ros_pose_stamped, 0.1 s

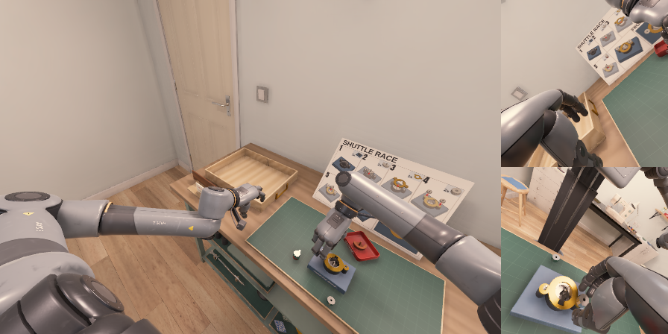R 545 6 876, 0 1 -100, -90 44 0, 30, tips 17 24 123, 26 70 124, 6 70 124, -13 40 66. L 549 280 925, 34 4 -94, -92 21 -32, 69, tips 16 -4 124, 27 -89 125, 6 -89 125, -13 -40 67. Camera 127 44 1439, 71 41 -57, 50 -87 0
right_pose: {position: {x: 0.5450, y: 0.0061, z: 0.8756}, orientation: {x: -0.531, y: 0.847, z: 0.003, w: 0.002}}
right_gripper: {position: 0.0297}
right_thumb: {thumb_x: 0.0170, thumb_y: 0.0238, thumb_z: 0.1234}
right_index: {index_x: 0.0256, index_y: 0.0701, index_z: 0.1242}
right_middle: {middle_x: 0.0056, middle_y: 0.0700, middle_z: 0.1240}
right_ring: {ring_x: -0.0131, ring_y: 0.0399, ring_z: 0.0664}
left_pose: {position: {x: 0.5494, y: 0.2798, z: 0.9249}, orientation: {x: -0.623, y: 0.763, z: -0.092, w: 0.148}}
left_gripper: {position: 0.0687}
left_thumb: {thumb_x: 0.0164, thumb_y: -0.0041, thumb_z: 0.1236}
left_index: {index_x: 0.0274, index_y: -0.0893, index_z: 0.1249}
left_middle: {middle_x: 0.0056, middle_y: -0.0892, middle_z: 0.1245}
left_ring: {ring_x: -0.0131, ring_y: -0.0404, ring_z: 0.0666}

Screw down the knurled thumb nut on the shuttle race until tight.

right_pose: {position: {x: 0.5451, y: 0.0061, z: 0.8761}, orientation: {x: -0.637, y: 0.771, z: -0.001, w: 0.001}}
right_gripper: {position: 0.0256}
right_thumb: {thumb_x: 0.0170, thumb_y: 0.0278, thumb_z: 0.1235}
right_index: {index_x: 0.0256, index_y: 0.0671, index_z: 0.1242}
right_middle: {middle_x: 0.0056, middle_y: 0.0670, middle_z: 0.1240}
right_ring: {ring_x: -0.0133, ring_y: 0.0399, ring_z: 0.0665}
left_pose: {position: {x: 0.5494, y: 0.2798, z: 0.9251}, orientation: {x: -0.623, y: 0.763, z: -0.092, w: 0.148}}
left_gripper: {position: 0.0692}
left_thumb: {thumb_x: 0.0165, thumb_y: -0.0042, thumb_z: 0.1236}
left_index: {index_x: 0.0277, index_y: -0.0895, index_z: 0.1249}
left_middle: {middle_x: 0.0056, middle_y: -0.0894, middle_z: 0.1246}
left_ring: {ring_x: -0.0132, ring_y: -0.0406, ring_z: 0.0662}
